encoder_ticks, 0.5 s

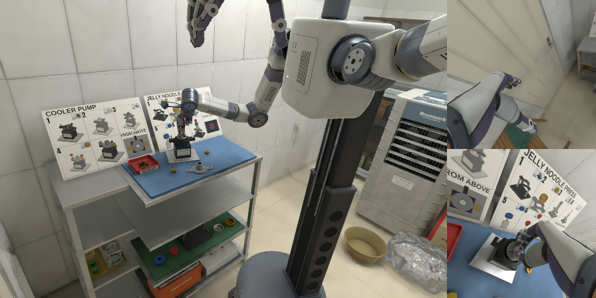R joints 7 16 -3 103 -21 -105 79, 462 -392 150, 0 0 -100, 10 -99 0, 7, tips 14 36 124, 24 58 125, 6 58 125, -10 43 56, -22 42 51. L joints 11 115 19 108 109 -75 25, 442 400 646, 0 0 -100, -100 0 0, 96, tips 15 12 123, 21 -106 124, 4 -106 125, -13 -107 122, -28 -104 102. Torso joints 901. Camera 548 763 676, -22 -86 -47, -97 22 6
2125,2235,2015,3223,1807,850,2950,7,14,36,124,24,58,125,6,58,125,-10,43,56,-22,42,51,2174,3353,2260,3282,3284,1199,2337,96,15,12,123,21,-106,124,4,-106,125,-13,-107,122,-28,-104,102,901

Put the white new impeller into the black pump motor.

2119,2236,2018,3229,1808,850,2948,0,15,45,121,23,52,123,6,54,123,-10,43,56,-22,42,51,2174,3353,2260,3282,3284,1199,2338,96,15,12,123,21,-106,124,4,-106,125,-13,-107,122,-28,-104,102,901
